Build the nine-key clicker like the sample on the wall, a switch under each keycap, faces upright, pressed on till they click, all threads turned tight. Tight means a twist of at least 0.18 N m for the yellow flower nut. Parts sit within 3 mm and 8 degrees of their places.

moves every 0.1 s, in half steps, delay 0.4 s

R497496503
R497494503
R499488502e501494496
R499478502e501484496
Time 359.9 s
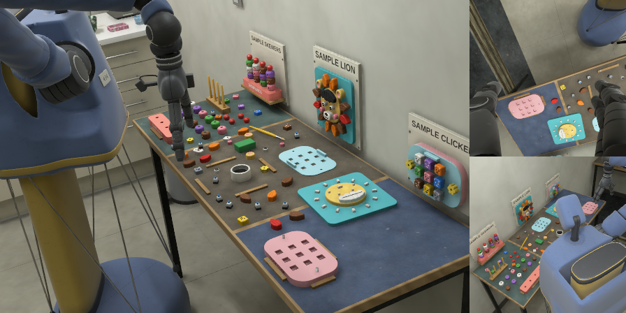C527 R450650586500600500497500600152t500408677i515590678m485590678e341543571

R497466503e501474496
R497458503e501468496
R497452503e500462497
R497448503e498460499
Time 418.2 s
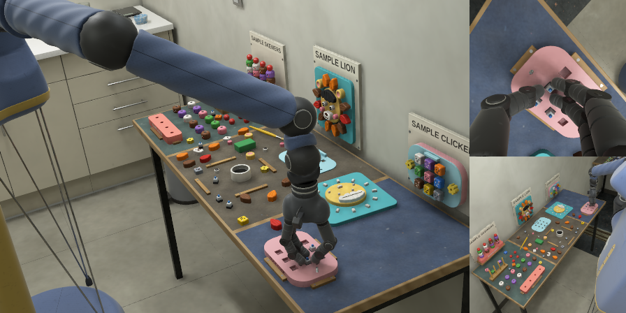C527 R519722552499600500409499541012t500481675i515516678m485515678e424578556

R497472500t500501500m500502500
R497458503i500500499m500501500
R491452511500504500500e492502494
R483454525500508500500e484506487
R466466552500514500500
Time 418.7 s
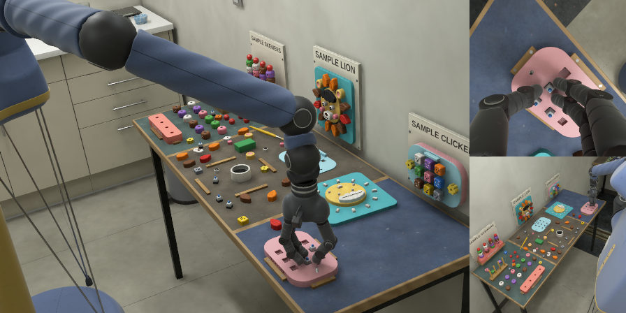C527 R519720551499600500409499541015t500480676i515518678m485517678e422578555

R445482584500522500500
R434494604500526500500i500500501e475502483
R429498610502530501500e480506486
R429498613502530501500e486508491
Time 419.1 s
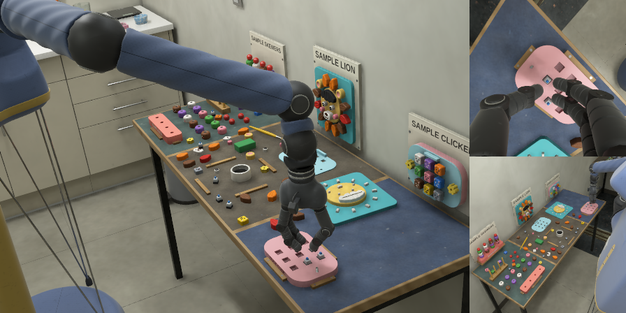C527 R517711555500600500411500545014t500481676i515518678m485518678e415577549

R428500611502530501500e489510494
R429500610503530503500e498510499
R430498608503528503500e509506505
R429498610502528501500e514508509
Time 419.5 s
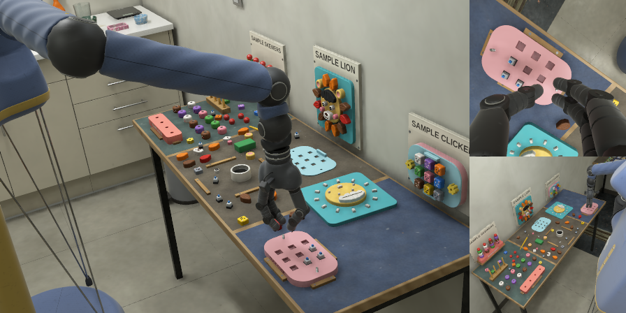C527 R503710577501600499422501563014t500481676i515518678m485518678e408578544

R429498610502530501500e517508511
R431498607503530503500
R435498602503526503500
R448502584502522501500
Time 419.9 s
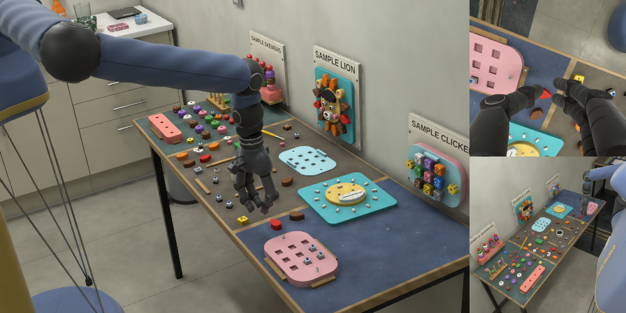C527 R490710598501600499436501576014t500481676i515518678m485518678e407579544

R463510555502516501500e525506517
R479510529
R490504510502502501500
hold
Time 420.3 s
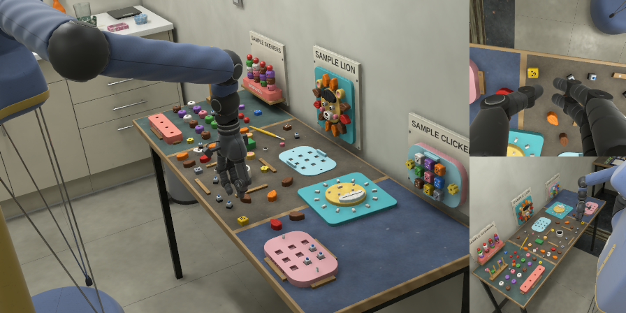C527 R475710621501600500454501589014t500481676i515518678m485518678e411579546

R497496500
hold
hold
R497518500500496500500t500498501i500502500m500502500
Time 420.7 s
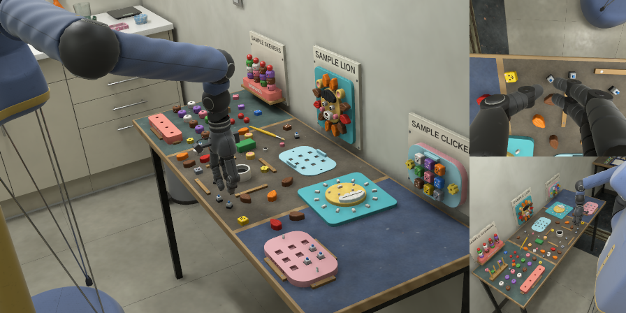C527 R470712629500600500461500592014t500481676i515518678m485518678e415580549

R496540502500494500500
R496548502500494500500t500498500
R496544499500496500500
R496532499
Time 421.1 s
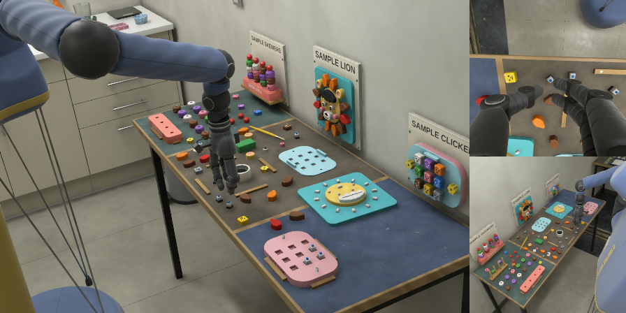C527 R470713630500600500460500592014t500481676i515518678m485518678e415580549

R496518502
R496510499
R497506500
hold
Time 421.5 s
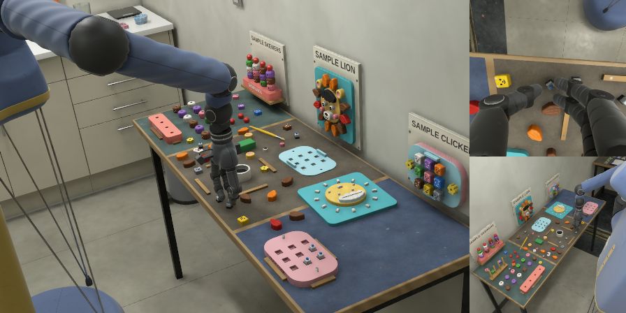C527 R470722630499600500457500590018t500479677i515520679m485520678e419580552

R498498499
hold
R497496500
Rt500504500i500495499m500495499
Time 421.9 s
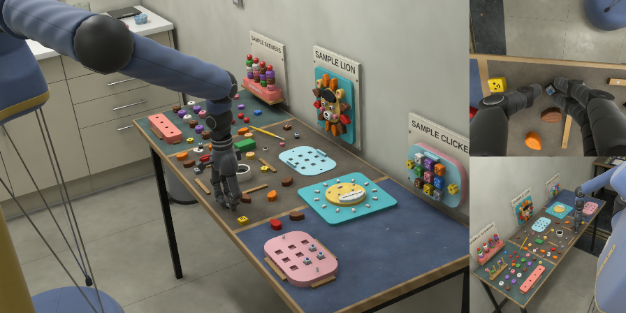C527 R470726630500600500457500590018t500479676i515520679m485520678e421580554

Rt500505500i500494499m500494499
Rt500505500i500494500m500494500
Rt500505500i500495500m500495500
Rt500505500i500495500m500495500
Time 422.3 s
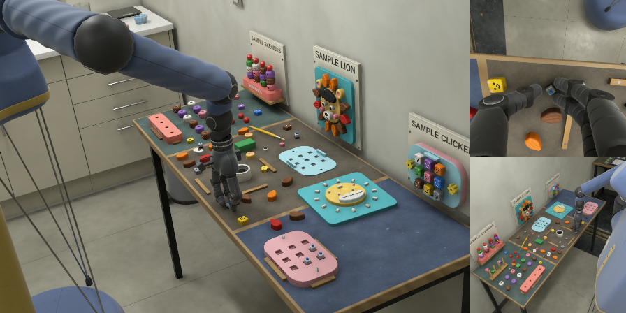C527 R470726630500600500457500590018t500479676i515520678m485520678e421580554

Rt500505500i500495500m500495500
Rt500501500i500499500m500499500
Rt500504498i500497498m500498498
Rt500507496i500495497m500495497
